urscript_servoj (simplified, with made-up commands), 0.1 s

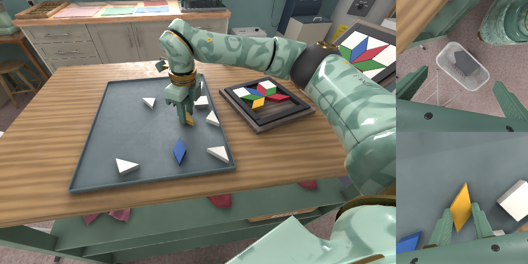R joints 96 38 -82 97 -133 119 -16, 520 -187 959, 0 -1 -100, 56 -83 1, 32. L joints 155 81 -115 139 164 -129 -149, 300 317 1082, 1 0 -100, -97 -26 -1, 110. Torso joints 277. Base. Head -28 48. Camera 161 -37 1310, 59 -32 -74, -47 -88 0
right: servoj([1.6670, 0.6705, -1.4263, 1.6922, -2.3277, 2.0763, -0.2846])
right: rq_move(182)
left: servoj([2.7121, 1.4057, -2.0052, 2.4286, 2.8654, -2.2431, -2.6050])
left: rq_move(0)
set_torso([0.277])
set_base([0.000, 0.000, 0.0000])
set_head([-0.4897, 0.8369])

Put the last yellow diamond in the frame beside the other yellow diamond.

right: servoj([1.7083, 0.6779, -1.4034, 1.6962, -2.3313, 2.1424, -0.3145])
right: rq_move(205)
set_base([0.000, 0.000, 0.0002])
